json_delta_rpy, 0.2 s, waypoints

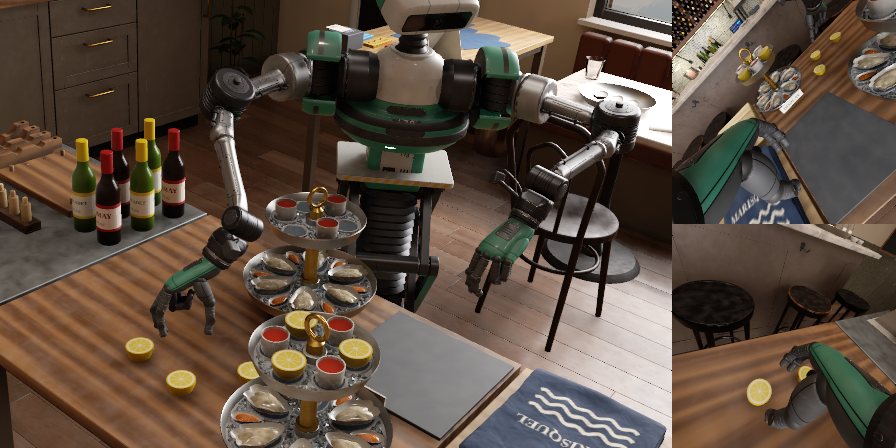R 633 -422 126, 29 7 -95, 8 -100 -4, 66, tips 15 6 124, 24 87 126, 6 87 126, -10 41 66, -21 39 59. L 542 143 219, -1 1 -100, -65 76 1, 50, tips 15 -14 125, 24 -79 125, 6 -79 125, -10 -40 66, -21 -39 60. Base. Camera 1949 -236 1061, -88 5 -46, 0 100 9

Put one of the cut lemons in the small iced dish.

{"right": {"position": {"x": 10.0, "y": -5.9, "z": -45.2}, "rotation": {"roll": -1.8, "pitch": -2.6, "yaw": 11.5}, "thumb": {"thumb_x": 0.1, "thumb_y": -0.1, "thumb_z": 0.0}, "index": {"index_x": 0.0, "index_y": 0.2, "index_z": 0.0}, "middle": {"middle_x": 0.0, "middle_y": 0.2, "middle_z": 0.0}, "little": {"little_x": 0.8, "little_y": 0.1, "little_z": -0.7}}, "left": {"position": {"x": -0.2, "y": 0.1, "z": 0.3}, "grip": 0.53, "thumb": {"thumb_x": 0.1, "thumb_y": 0.4, "thumb_z": -0.5}, "index": {"index_x": -0.1, "index_y": 0.7, "index_z": 0.3}, "middle": {"middle_x": 0.0, "middle_y": -0.1, "middle_z": 0.0}, "ring": {"ring_x": -0.1, "ring_y": 0.6, "ring_z": -0.6}, "little": {"little_x": 0.3, "little_y": 0.0, "little_z": 0.0}}, "base": {"forward": 0.1, "left": 0.0, "turn_left": 0.0}}
